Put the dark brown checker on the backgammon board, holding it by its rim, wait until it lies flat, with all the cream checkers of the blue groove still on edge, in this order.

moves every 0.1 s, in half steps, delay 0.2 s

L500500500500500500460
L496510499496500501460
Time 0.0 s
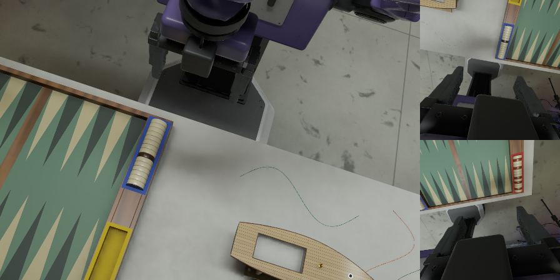C566 R417624349500600500404500529094e417605425 L512620320500600500404500528094e592585338

L489524494489500503462
L479548490480500506500
L469570486469500509500
L462588485463500512500
L459598485459500513500
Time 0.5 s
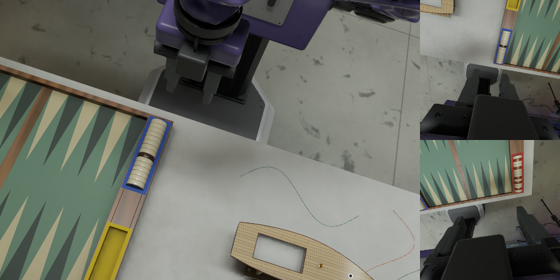C566 R417624349500600500404500529094e417605425 L510624319499600494404500528039e592586337

L459602485456500513500
L460606486455500515500
L463608486455500515500
L466610489455502515500
L472608492455502515500
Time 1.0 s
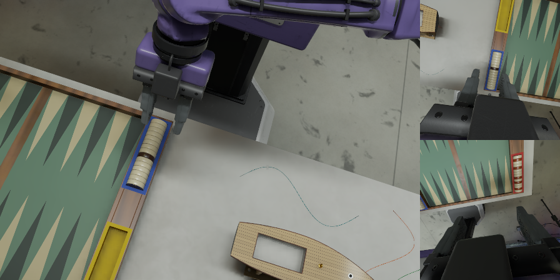C566 R417624349500600500404500529094e417605425 L501647315490592462404501527039e591590333

L476606496458502514500
L483590497465500513500
L490570499473500510500
L496544499483500506500
hold
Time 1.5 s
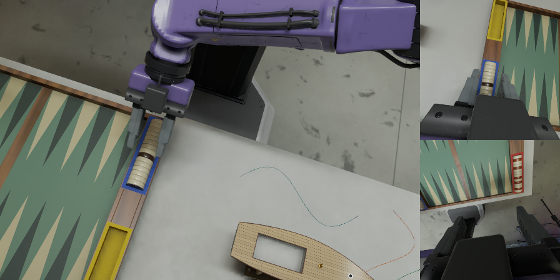C566 R417624349500600500404500529094e417605425 L496668314482575436404500528039e582594332

hold
hold
hold
L501516501499500499500
L500530503
L500544503
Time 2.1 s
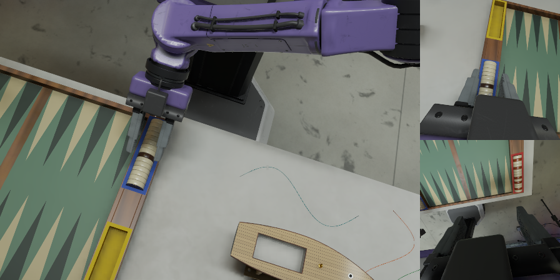C566 R417624349500600500404500529094e417605425 L495672314480571433404500528039e578595332

L500546503
L501540501499502501500
L501528501
L500516500
hold
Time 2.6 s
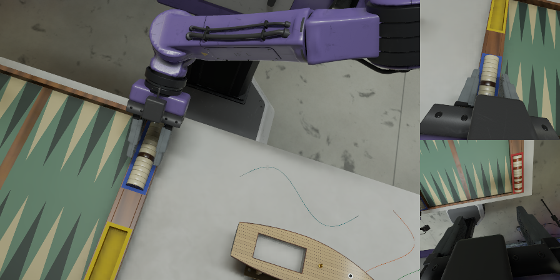C566 R417624349500600500404500529094e417605425 L495680314481571432404500528039e575598331

L500502500
L500500500500500500497
L501500501500500500496
hold
L500500500500500500497
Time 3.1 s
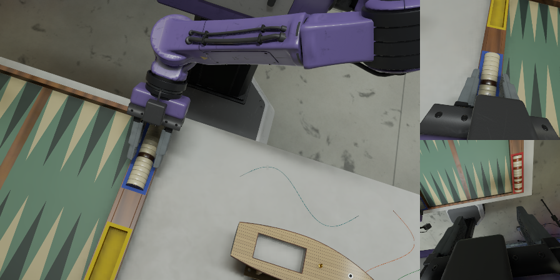C566 R417624349500600500404500529094e417605425 L495682314480570432404500528036e574599331

hold
L501500499500500500497
hold
hold
L500498500500500500496
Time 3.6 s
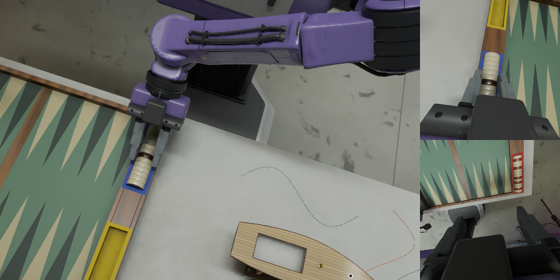C566 R417624349500600500404500529094e417605425 L495682314480570432404500528032e574599331

L500490500500500500509
L500480500
L500466500
L500458500
L500456500
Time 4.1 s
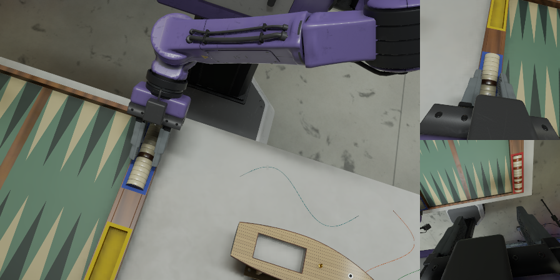C566 R417624349500600500404500529094e417605425 L495681314480570432404500529031e575598331

L500462500
L500476500
L500488500
hold
hold
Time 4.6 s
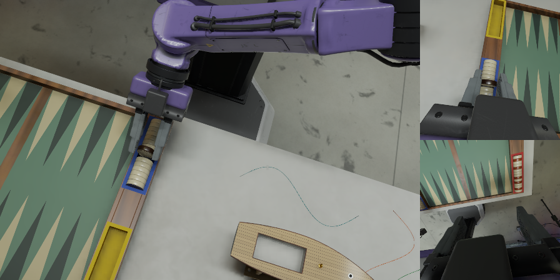C566 R417624349500600500404500529094e417605425 L495673314480570432404500529032e578594333

hold
L484498504504500499500
L466498509508500497500
L446500515520500494500
R500500500 L434504519531500491500
L428510522541500490500
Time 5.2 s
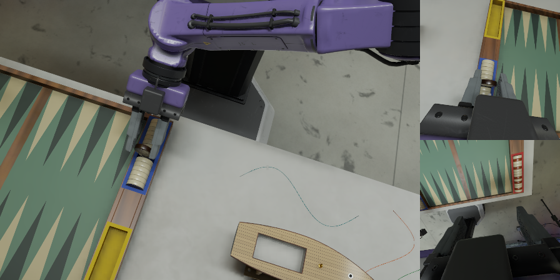C566 R417624349500600500404500529094e417605425 L493673315480572433404500528032e576595333

L429518523545500488500
L439530519542500488500
L452538512537500491500
L469542500528500494500
L482540493517500497500
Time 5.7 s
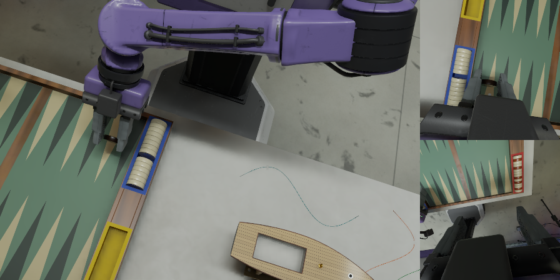C566 R417624349500600500404500529094e417605425 L479675319488589455404501528032e565604332

L491532486
L494524483503500500500
L494516480
L494514480
L496518484
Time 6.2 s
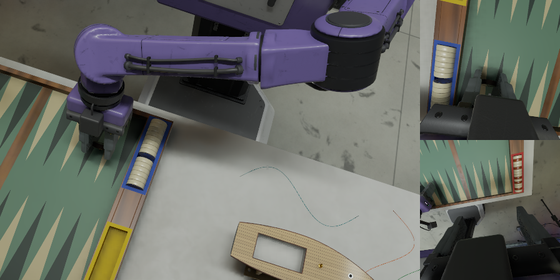C566 R417624349500600500404500529094e417605425 L474683318491594467404500528032e561612331

L497520489
L499516496
hold
hold
hold
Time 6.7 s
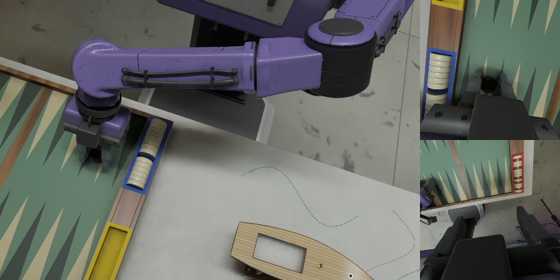C566 R417624349500600500404500529094e417605425 L473687314491594467404500528032e560614330

hold
L500502500500500500514
hold
hold
hold
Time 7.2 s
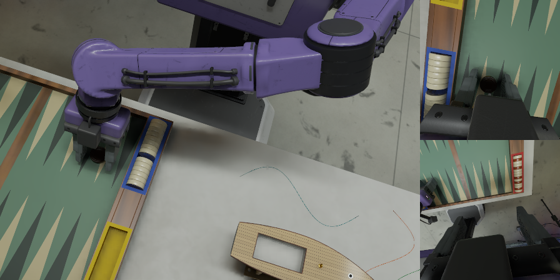C566 R417624349500600500404500529094e417605425 L473687315491594467404500528046e560615330

L500490500
L501474501
L503448503
L503424508
L506408514
L506402520
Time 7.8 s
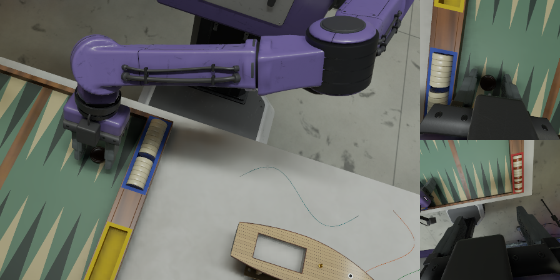C566 R417624349500600500404500529094e417605425 L473684315491594467404500528046e560613331

L507412521
L504432518
L503456511
L503478506
hold
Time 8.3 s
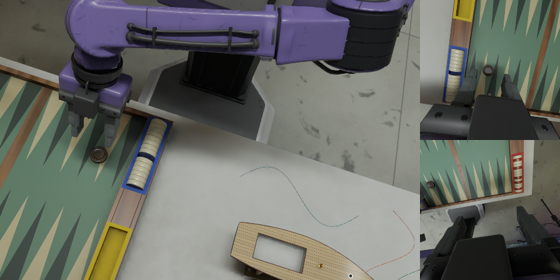C566 R417624349500600500404500529094e417605425 L474665318490594467404500528046e563603334

hold
L500500500
hold
hold
hold
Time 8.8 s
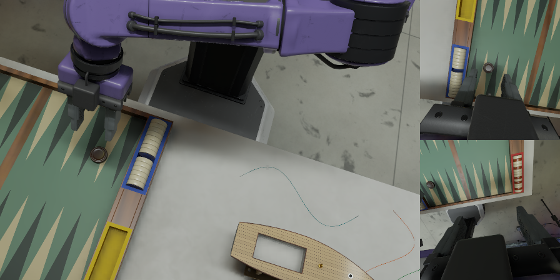C566 R417624349500600500404500529094e417605425 L475662319491594467404500528046e563602335

hold
hold
hold
hold
hold
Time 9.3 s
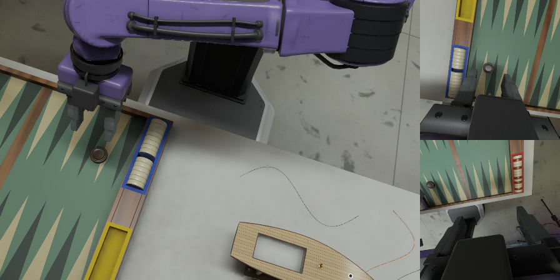C566 R417624349500600500404500529094e417605425 L475662319491594467404500528046e563602335

hold
hold
hold
hold
hold
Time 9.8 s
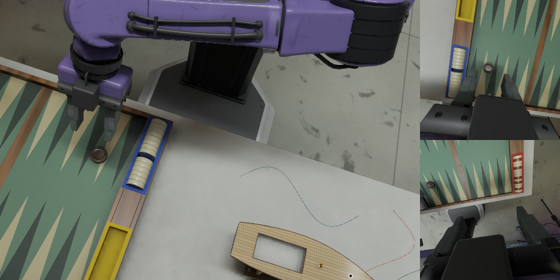C566 R417624349500600500404500529094e417605425 L475662319491594467404500528046e563602335

hold
hold
hold
hold
hold
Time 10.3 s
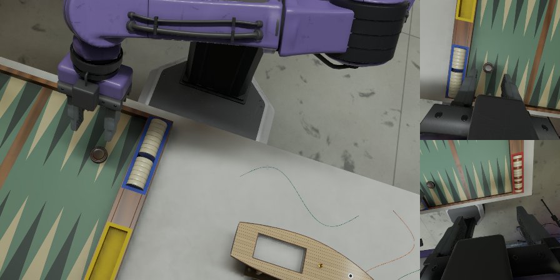C566 R417624349500600500404500529094e417605425 L475662319491594467404500528046e563602335

done
